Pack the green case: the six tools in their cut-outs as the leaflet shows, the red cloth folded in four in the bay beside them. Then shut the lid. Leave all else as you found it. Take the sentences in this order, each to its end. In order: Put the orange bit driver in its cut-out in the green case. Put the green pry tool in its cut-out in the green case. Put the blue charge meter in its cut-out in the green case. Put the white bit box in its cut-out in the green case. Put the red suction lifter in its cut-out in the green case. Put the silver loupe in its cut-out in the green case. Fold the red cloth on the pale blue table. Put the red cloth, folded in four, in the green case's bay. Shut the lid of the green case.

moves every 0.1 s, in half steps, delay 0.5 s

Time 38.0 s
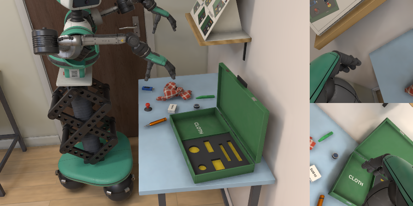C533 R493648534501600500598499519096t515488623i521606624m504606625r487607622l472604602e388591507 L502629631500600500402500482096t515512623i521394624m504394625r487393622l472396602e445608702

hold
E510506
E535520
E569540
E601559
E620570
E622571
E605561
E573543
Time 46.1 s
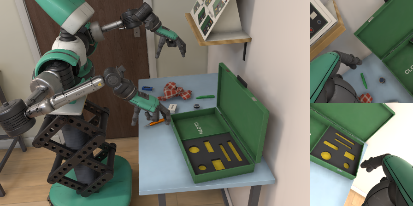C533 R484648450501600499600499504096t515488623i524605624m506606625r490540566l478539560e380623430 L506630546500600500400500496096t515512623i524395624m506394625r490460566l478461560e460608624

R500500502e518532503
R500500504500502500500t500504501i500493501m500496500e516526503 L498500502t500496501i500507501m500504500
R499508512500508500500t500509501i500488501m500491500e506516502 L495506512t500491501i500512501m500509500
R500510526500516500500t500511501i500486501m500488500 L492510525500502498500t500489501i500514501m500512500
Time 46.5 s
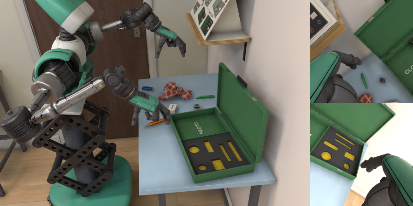C533 R484648450501600500600499505096t515488623i524605624m506606625r490540566l478539560e382630430 L506629546500600500400500496096t515512623i524395624m506394625r490460566l478461560e460608624

R500524546500528502500t500513500i500488500m500488500 L484522545500504498500t500487500i500512500m500512500
R499530566500542500500t500512500i500489500m500488500 L477528568500506496500t500488500i500511500m500512500
R499542584498554502500t500513500i500489500m500488500 L471540589500508496500t500487500i500511500m500512500
R500548594498560502500t500514500i500489500m500488500 L466546603500508494500t500486500i500511500m500512500
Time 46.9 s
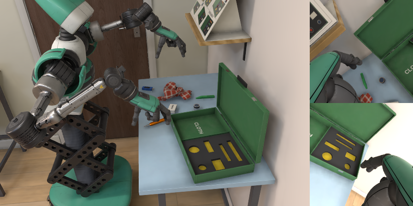C533 R484648451500600500600500504096t515488623i524604625m506606625r490540566l478539560e385636430 L506630546500600500400500496096t515512623i524396625m506395625r490460566l478461560e460608624

R502550598500564502500t500512500i500488500m500488500 L465552611500508494500t500488500i500511500m501512500
R502550598500566500500t500511500i500495500m500488500 L463554611500510496500t500490500i500505500m501511500
R502550598500566500500t500502500i500495500m500495500 L463552611500510496500t500498500i500504500m500505500
R502550598500560502500t500502500m500496500e658420564 L463552613500508496500t500498500m500503500
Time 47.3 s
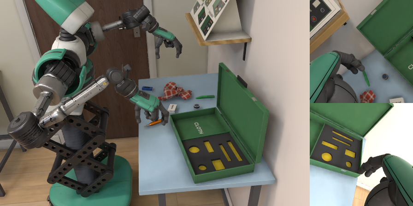C533 R484653459501600500599499484070t515504624i524587626m506591625r490540566l478539560e386634430 L503634555502600500400502499070t515496624i524413626m506409625r490460566l478461560e458611635

R502552602500540502500t500499500i500498500m500499500e645434579 L463552613500508494500i500502500
R502550602498522500500t500508499i499496499m500495499r500500499l501500499e625460586 L461552613500510494500t500492499i499505499m500505499r500499499l501500498
R500554604500514500500t500502500i500499500m500499500r500500501l501500500e614486591 L461552613500510494500t500498500i500501500m500501500r500499500l501500500
R500554604502512500500t500506499i500497499m500497499r500500499l500500499 L461550611500508496500i500499500
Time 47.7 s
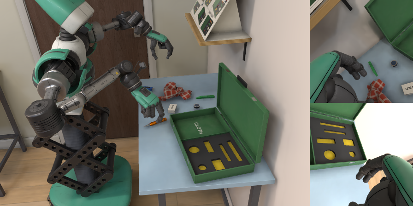C533 R484664480500600500581500442041t515518624i524574626m506576625r490540566l478539560e407621430 L496645578506600499400507506042t515482624i524426626m507424625r490460566l478461560e445620660

R500556604502512500500t500499500i500502500m500501500r500500501l500500501 L463550611500508496500r500500501
R502556598500512500500i500501500l500499500 L466546605500508494500
R500560578500510500500l501500500e556532592 L471540589500506494500
R500562556502510500500e536532569 L475530568500504496500
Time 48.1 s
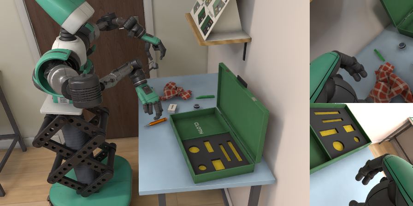C533 R485675502500600499560500420036t515520624i524571625m506572625r490540566l478539560e438609445 L488656602511599498401511513036t515479624i524428625m506428625r490460566l478461560e417625680

R501564532502510498500e522536546 L484520545500502498500
R501558516502510498500e512534529 L492510527500502498500
R500546506500508500500e507526515 L497506510
R500528502e505516510
